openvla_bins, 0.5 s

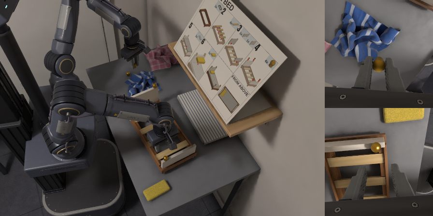R 0 154 1211, -1 59 81, -87 39 -29, 38. L -134 -209 1459, 0 59 81, -69 58 -43, 19. Base. Camera 2019, 1 -59 -81

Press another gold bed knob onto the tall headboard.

128 128 128 128 128 128 87 120 183 73 128 128 128 0 128 128 128
